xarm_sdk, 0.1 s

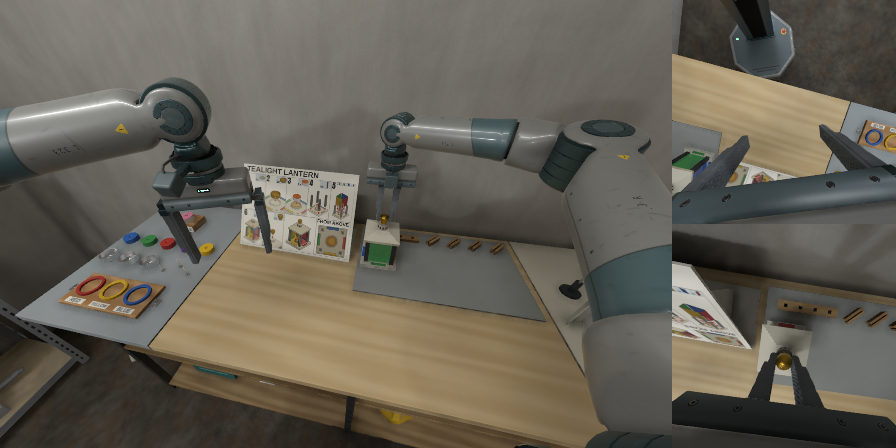R 676 -287 186, 0 0 -100, -39 -92 0, 26. L 509 115 282, 0 0 -100, 0 100 0, 128. Base. Camera 140 -19 613, 77 -16 -62, -21 -98 0
right.set_servo_cartesian([675.5, -287.4, 186.0, 180.0, 0.0, -22.9])
right.set_gripper_position(176)
left.set_servo_cartesian([509.2, 115.3, 281.6, 179.9, -0.1, -179.9])
left.set_gripper_position(850)
base.move(0.0, 0.0, 0.0)

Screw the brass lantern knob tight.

right.set_servo_cartesian([675.0, -286.5, 182.9, 179.9, 0.0, -58.9])
right.set_gripper_position(3)
left.set_servo_cartesian([509.7, 115.6, 281.4, 179.9, -0.1, -179.9])
base.move(0.0, 0.1, 0.0)
